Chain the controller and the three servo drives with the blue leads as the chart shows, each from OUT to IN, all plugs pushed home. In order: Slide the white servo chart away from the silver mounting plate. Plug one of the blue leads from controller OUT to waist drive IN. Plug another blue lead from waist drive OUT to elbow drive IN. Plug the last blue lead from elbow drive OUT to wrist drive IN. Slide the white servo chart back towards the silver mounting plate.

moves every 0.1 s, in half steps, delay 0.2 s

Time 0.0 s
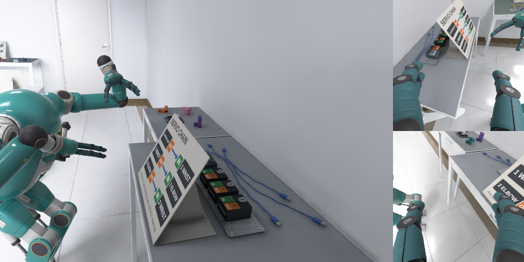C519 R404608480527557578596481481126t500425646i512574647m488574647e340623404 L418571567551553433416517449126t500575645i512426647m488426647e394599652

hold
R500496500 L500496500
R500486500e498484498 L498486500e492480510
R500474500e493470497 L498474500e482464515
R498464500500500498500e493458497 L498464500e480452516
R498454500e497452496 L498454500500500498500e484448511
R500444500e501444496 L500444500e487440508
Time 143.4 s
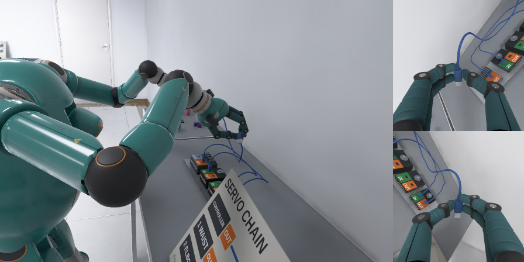C519 R532565434573559535568432472007t500487645i512509646m488512647e470554345 L505566524585552510469564429008t500512644i512488646m488487646e413577564

R488516505541520489500 L504528459470478468500e491576447
R490518505541522489500 L509542455472480469500e489576438
R492526506539520489500t500513494i500490496m500488495 L517558449475482472500e484580427
R492534506536518490500i500491496 L523572444476484474500e479576417
R489552507534518491500t500514494i500490496m500487495e464588523 L524582438478484475500e476570412
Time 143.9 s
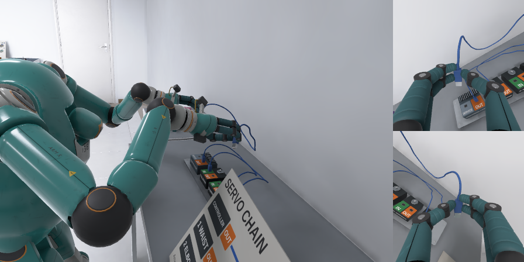C519 R530568435585536538552444436007t500487645i512509646m488512647e465571344 L507573513594528517503545411007t500512644i512488646m488487646e410597550

R489568509532516491500t500512495i500491497m500489496e455592526 L527590437480484475500e475562407
R488582511528516491500t500514494i500492497m500487495e443596529 L527592437482486478500e479550408
R488586511526514491500t500512495i500493497m500488495e434594533 L528588440482488478500e486536413
R486588511526514491500e427588535 L527580452484490483500e492522427
R486588511525514493500t500513495e426580539 L525574466487492486500e500512444
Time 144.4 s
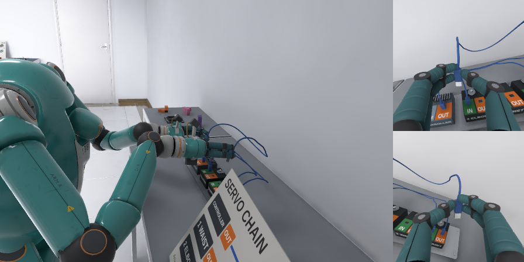C519 R527583437593518532536463414005t500487645i512507645m488512647e454595350 L514595498596512527524523406007t500512644i512489646m488487646e404615527

R488578511523512492500t500512495e432564538 L521556479492496491500
R491570510521510494500e442550535 L517546492497498497500
R494548507516508496500e454538530 L513528500
R497530503509506497500e465528525 L508518502
R498514499e480514513 L504506501
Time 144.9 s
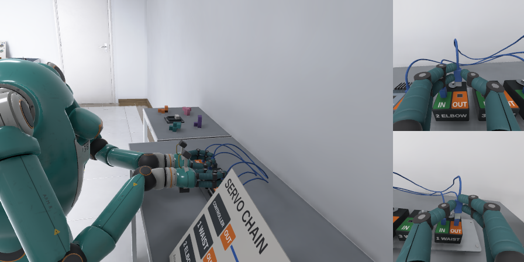C519 R524605440597506523524481405005t500487645i512507645m488512647e436614359 L520612490594504533532511406007t500512644i512489646m488487646e404617514

R500504500e493504504
hold
hold
hold
hold
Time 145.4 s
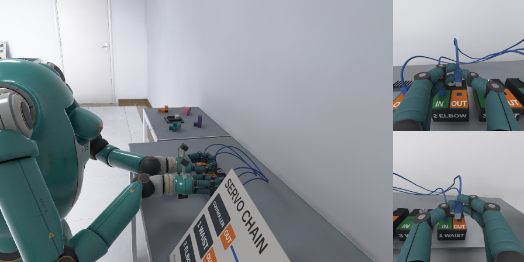C519 R524609440598503521521485403005t500487645i512507645m488512647e431617363 L521615490594504533532511406007t500512644i512489646m488487646e405617513

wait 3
R500502500 L502502501
hold
hold
L500500500
hold
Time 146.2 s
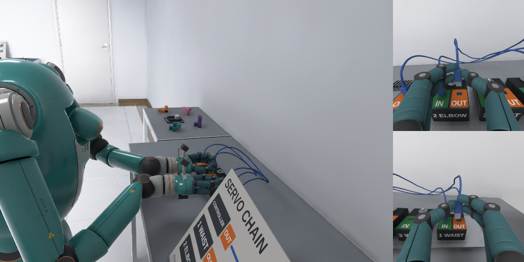C519 R524609440598503521521485403005t500487645i512507645m488512647e431618363 L521615490594504533532511406007t500512644i512489646m488487646e405617513

hold
L500504500
L502510501
L502512501502498501500
L500512500
L500510500
L502512501502500501500
L502512501
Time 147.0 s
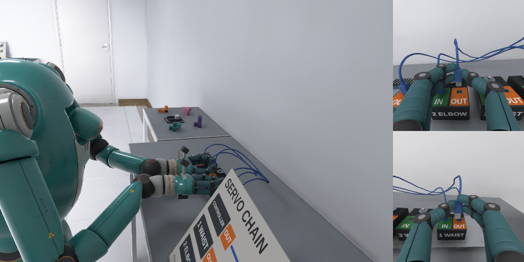C519 R524609440598503521521485403005t500487645i512507645m488512647e431618363 L522617490594504534533512406007t500512644i512489646m488487646e405617513

L500512500502498501500
L500512500
L500510500
L500510500
L500512500
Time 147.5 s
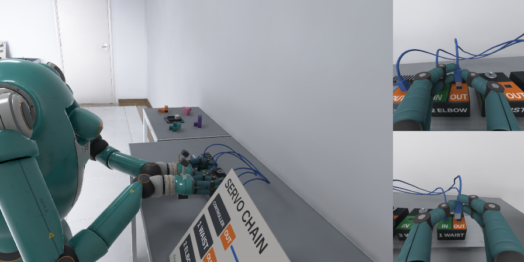C519 R524609440598503521521485403005t500487645i512507645m488512647e431618363 L522621490594504535534514407007t500512644i512489646m488487646e405617512

L500512500
L500512500
L500512500
L502512501
L502508501
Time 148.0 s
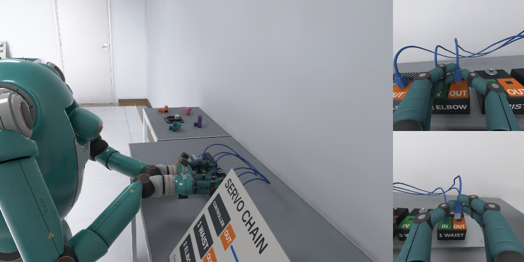C519 R524609440598503521521485403005t500487645i512507645m488512647e431617363 L522623490594504535534514407007t500512644i512489646m488487646e405617511

hold
hold
L501514502
L499520502
L499524502
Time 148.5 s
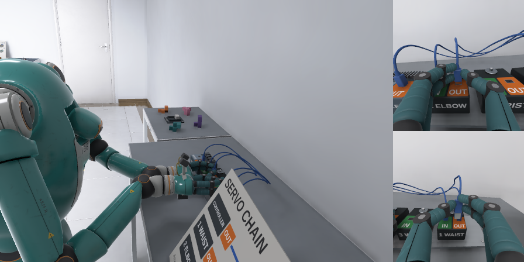C519 R523609440598503521521485403005t500487645i512507645m488512647e431618363 L522623490594504535534514407007t500512644i512489646m488487646e405617511

L499528502
L501528502
L502524501
hold
hold
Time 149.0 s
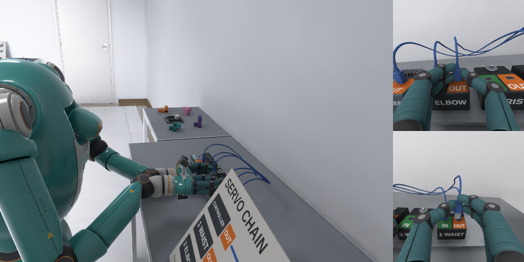C519 R523609440598503521521485403005t500487645i512507645m488512647e431617363 L521625490594503535534514407007t500512644i512488646m488487646e405618511

L503514503
L501504502
L501502502
hold
hold
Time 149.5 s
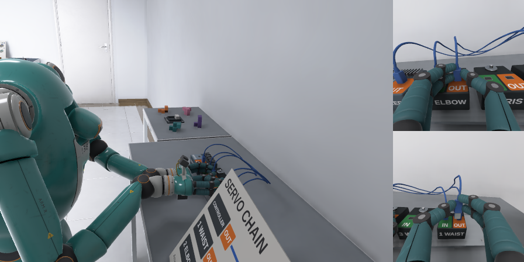C519 R523610440598503521521485403005t500487645i512507645m488512647e431618363 L521625490594503535534514407007t500511644i512488646m488486647e404618510

hold
L500500500500500500500
hold
hold
hold
Lt500484492
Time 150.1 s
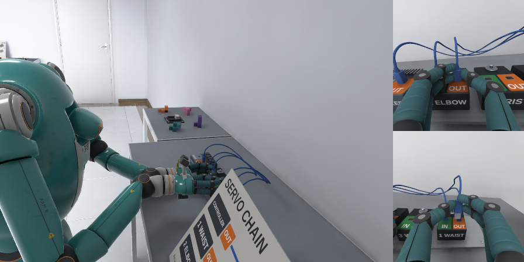C519 R524609440598503521521485403005t500487645i512507645m488512647e431618363 L521625490594504535534514407007t500511644i512488646m488486647e404618511

L502502501t500488494i500509496m500512495
Lt500498498i500501499m500503498
L501504502t500507501i500494501m500496500
Lt500508501i500493501m500495500
L502504501t500508501i500492501m500494500
Lt500504501i500495501m500497501
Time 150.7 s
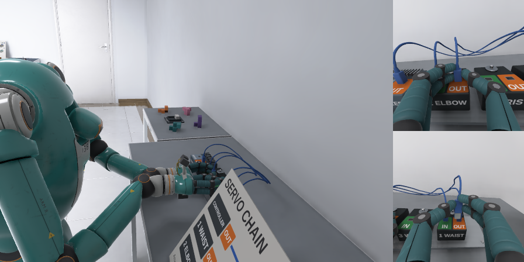C519 R524609440598503521521485403005t500487645i512507645m488512647e431617363 L521625490594503535534514407013t500515645i512486646m488485646e404618511

Li500499500m500498500
hold
L498500501
L494500500m500498501
L486498498
L477496493
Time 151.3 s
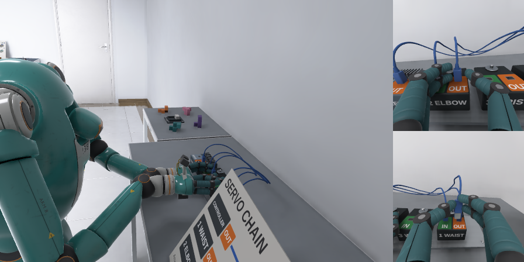C519 R524609440598503521521485403005t500487645i512507645m488512647e431617363 L521625490594504535534514407023t500521646i512481647m488481646e404618510

L462492495501504504500m500501500
L449488504503506509500
R500500508 L437478517506510514500e448516549
R498500522 L429470527508514521500e446508570
R497500545499500502500 L430466538512520529500e453494588
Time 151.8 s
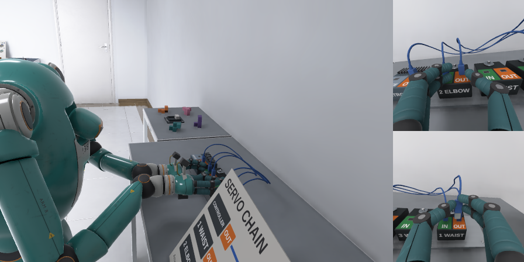C519 R524609440598503521521485403005t500487645i512507645m488512647e431618363 L512623490595508532530517406023t500521646i512481647m488481647e397621513

R499498568 L436464546514524531500e466478602
R496502591 L443470552515528536500e481460613
R496504605 L451474554516528538500e495444617
R499506602501500502500 L455472553518530539500e505426616
R504516585 L457474554518530539500e508414609
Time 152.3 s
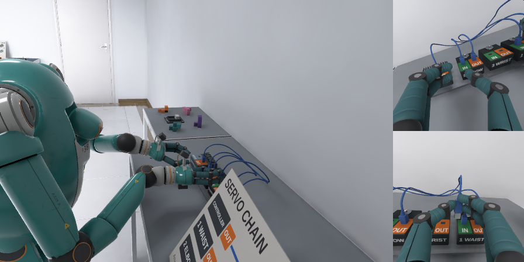C519 R523609457598504521521485403005t500487645i512507645m488512647e434619376 L495614501594532514503532405023t500521646i512481647m488481647e386618537

R508524559 L462478549516526536500e508414594
R511528534500500500500 L469480543513522533500
R510526515t500514493 L476484532509516526500
R508518507 L485488523506512516500
R504510501 L493496510
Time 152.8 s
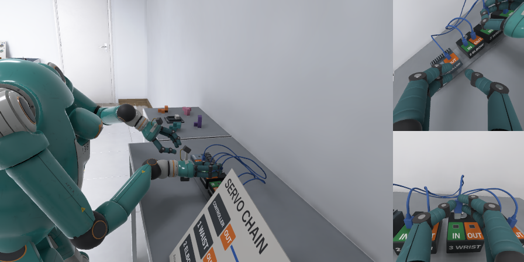C519 R525615474598504520521486403005t500487645i512507645m488512647e437619394 L484608512581558499469541414023t500521646i512481647m488481647e387597564

R502504501t500513494 L499498504501502502500
hold
hold
hold
hold
hold
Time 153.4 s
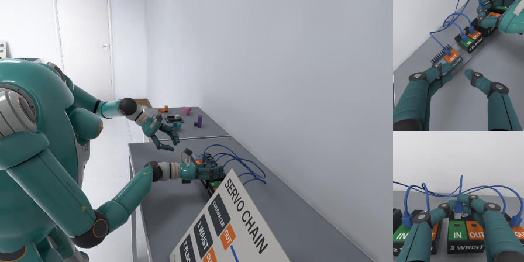C519 R526616474598505521521486403005t500488644i512508646m488513647e437619395 L482608514578563496464541416023t500521646i512481647m488481647e387591568

hold
hold
L500498500
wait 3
R500504500498502499500
R502508501499506498500
R501516502499510498500
R501520502497512497500
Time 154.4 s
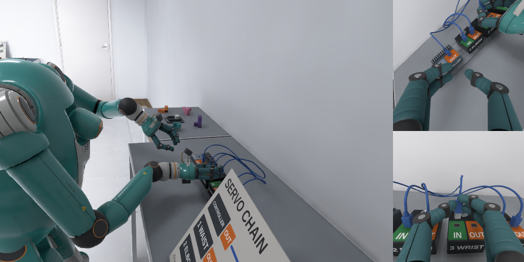C519 R526617474598505520521485403005t500488644i512508646m488513647e437619395 L482607514578563496464541416023t500521646i512481647m488481647e387591568

R501518502497510497500
R502512501499506498500
R500506500501504498500
hold
hold
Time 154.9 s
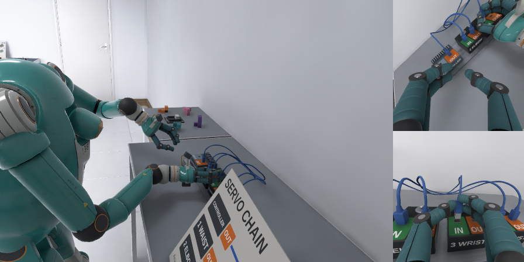C519 R526621475599502512512483402005t500488644i512508646m488513647e436618400 L482607514578563497464541416023t500521646i512481647m488481647e387591568

hold
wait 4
R500504500
R500506500
R500506500
R500506500
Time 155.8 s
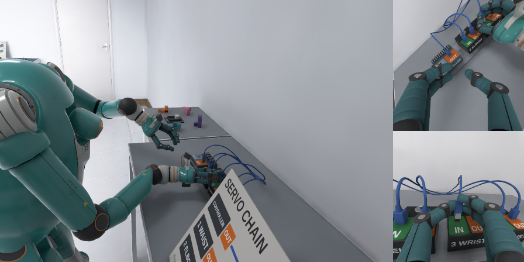C519 R526621475599502511511483402005t500488644i512508646m488513647e436618401 L482607514578563496464541416023t500521646i512481647m488481647e387591568

R500506500
R500504500
R500504500
hold
R498502499
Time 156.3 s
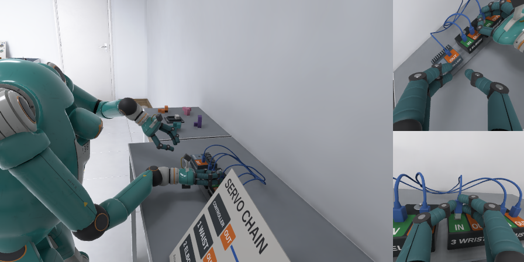C519 R526623474599502511511483402005t500488644i512508646m488513647e436618401 L482607514578563496464541416023t500521646i512481647m488481647e387591568

R498502499
hold
hold
hold
Rt500514494i500491496m500485494
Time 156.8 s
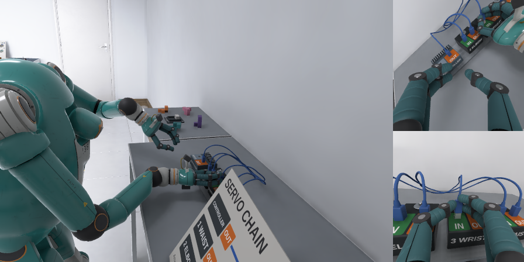C519 R526623474599501511511483402005t500488644i512508646m488513647e436619401 L482607514578563496464541416023t500521646i512481647m488481647e387591568

Rt500516493i500489495m500484493
Rt500516492m500483493
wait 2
R499502502
hold
R499502502
R499504502
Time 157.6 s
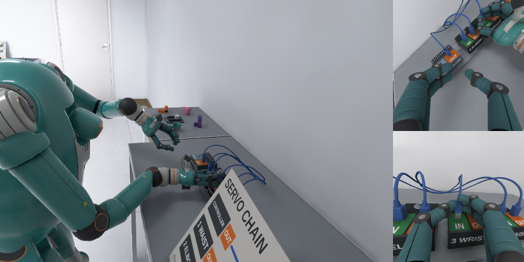C519 R526623475599501511511483402005t500488644i512508646m488513647e436619401 L482607514578563496464541416023t500521646i512481647m488481647e387591568

R499506502
hold
R498508499
hold
hold
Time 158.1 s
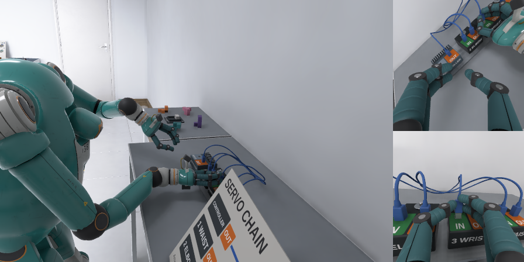C519 R526623475599501511511483402005t500488644i512508646m488513647e436618401 L482607514578563496464541416023t500521646i512481647m488481647e387591568

R500500500500500500500
hold
hold
hold
hold
hold
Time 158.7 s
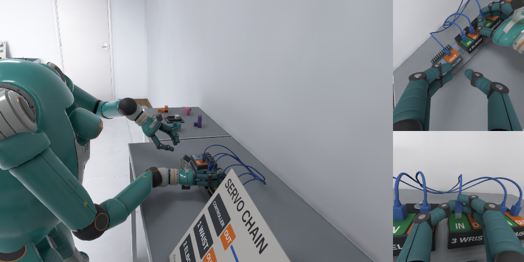C519 R526623475599501511511483402005t500488644i512507645m488513647e436619401 L482607514578563496464541416023t500521646i512481647m488481647e387591568

Rt500511495i500492496m500486494
R500494500i500493497
R500492500501500498500
Rt500511495m500487494
R498500499
hold
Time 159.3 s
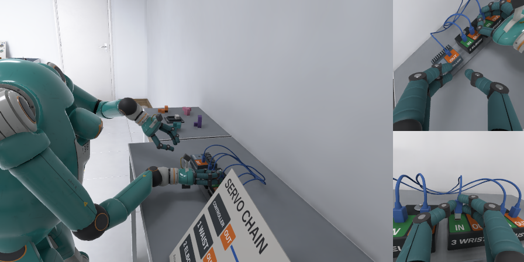C519 R526622475599500511510483402005t500488645i512507645m488513647e436619401 L482607514578563497464541416023t500521646i512481647m488481647e387591568

R496502499
hold
R498502499
hold
hold
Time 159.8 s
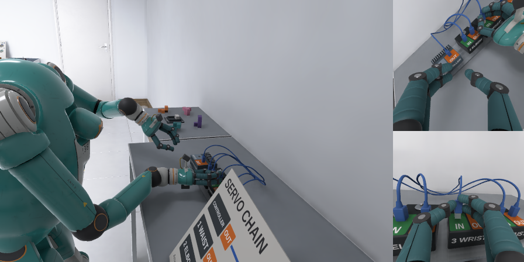C519 R525622475599500511510483402005t500488645i512507645m488513647e435619401 L482607514578563497464541416023t500521646i512481647m488481647e387591568

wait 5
R498502499
R498504499
hold
Rt500512495i500492497m500486495
Rt500514494i500491496m500485494
Rt500516492i500489495m500483493
Rm500483492
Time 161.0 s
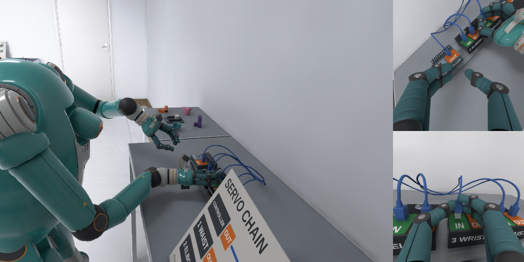C519 R525623474599499511510483402005t500488645i512507645m488513647e435619401 L482607514578563496464541416023t500521646i512481647m488481647e387591568

Rt500516492
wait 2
R500502500
R502500501498502501500
R504500501496504501500
R506500502496506501500
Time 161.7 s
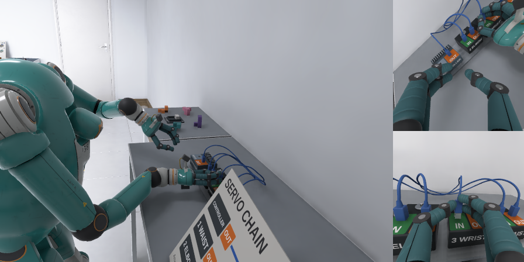C519 R525623475599499511510483402005t500488644i512507646m488513647e435619401 L482607514578563496464541416023t500521646i512481647m488481647e387591568

R506502502
hold
R500502500
hold
hold
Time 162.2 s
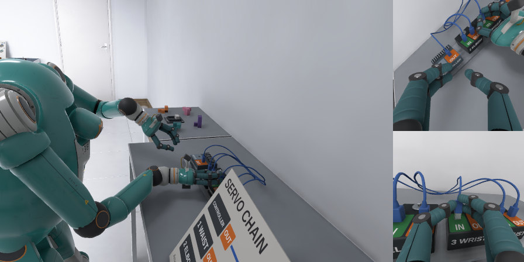C519 R526623475600500507507480402005t500488644i512507646m488513647e436618403 L482607514578563496464541416023t500521646i512481647m488481647e387591568

R500500500
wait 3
R499500502
hold
R499502502
R498504501
R498506501
R496506501
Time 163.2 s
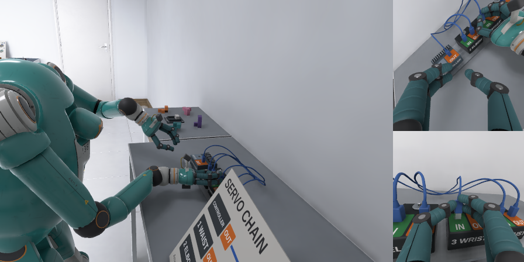C519 R526623475600500507507480402005t500488644i512507646m488513647e436618403 L482607514578563497464541416023t500521646i512481647m488481647e387591568

R496506501
R496506501
R496508499
hold
hold
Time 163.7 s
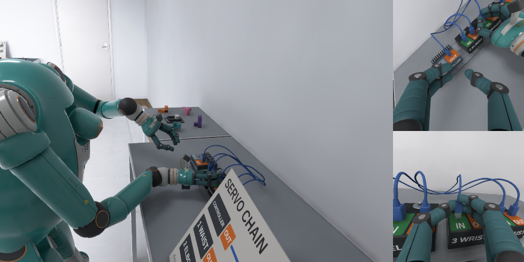C519 R526623475600500507507480402005t500488644i512507646m488513647e435618404 L482607514578563496464541416023t500521646i512481647m488481647e387591568

hold
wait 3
R496506499
hold
R494508498
hold
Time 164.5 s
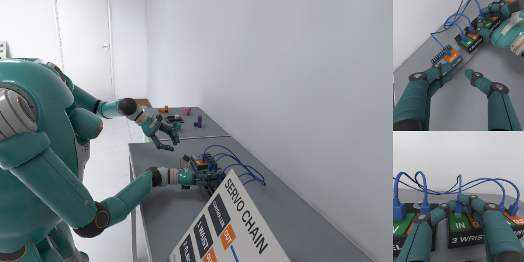C519 R526623475600499508507481402005t500488644i512507646m488513647e435618403 L482608514578563496463540416023t500521646i512481647m488481647e387591568

R492508498
hold
R495508496
hold
hold
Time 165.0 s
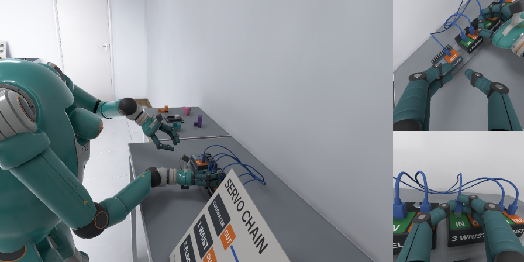C519 R525624475600499508507481402005t500488644i512508646m488513647e435619403 L482607514578563496464541416023t500521646i512481647m488481647e387591568

hold
hold
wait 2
R496510499
hold
R497512497
